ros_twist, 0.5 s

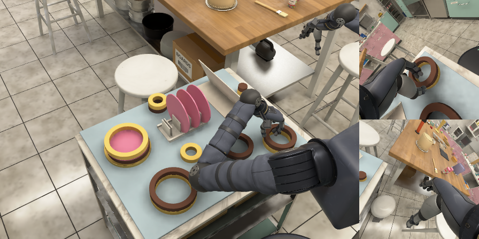R 660 -230 262, 0 0 -100, 100 0 0, 96, tips 15 -12 123, 21 106 124, 4 106 125, -13 107 122, -28 104 102. L 408 47 86, 0 0 -100, 3 100 0, 29, tips 15 -25 124, 24 -69 125, 7 -69 126, -10 -40 66, -22 -39 60. Base. Camera -323 652 1128, 64 -21 -74, -31 -95 0

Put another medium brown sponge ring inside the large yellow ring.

right_twist: {linear: {x: 0.000, y: 0.000, z: 0.000}, angular: {x: 0.00, y: 0.00, z: 0.00}}
right_gripper: {position: 0.096}
right_thumb: {thumb_x: 0.000, thumb_y: 0.000, thumb_z: 0.000}
right_index: {index_x: 0.000, index_y: 0.000, index_z: 0.000}
right_middle: {middle_x: 0.000, middle_y: 0.000, middle_z: 0.000}
right_ring: {ring_x: 0.000, ring_y: 0.000, ring_z: 0.000}
right_little: {little_x: 0.000, little_y: 0.000, little_z: 0.000}
left_twist: {linear: {x: 0.001, y: 0.000, z: -0.054}, angular: {x: 0.00, y: 0.00, z: 0.00}}
left_gripper: {position: 0.016}
left_thumb: {thumb_x: 0.000, thumb_y: -0.014, thumb_z: 0.000}
left_index: {index_x: 0.000, index_y: 0.011, index_z: 0.000}
left_middle: {middle_x: 0.000, middle_y: 0.017, middle_z: 0.000}
left_ring: {ring_x: 0.000, ring_y: 0.000, ring_z: 0.000}
left_little: {little_x: 0.000, little_y: 0.000, little_z: 0.000}
cmd_vel: {linear: {x: 0.000, y: 0.000}, angular: {z: 0.000}}
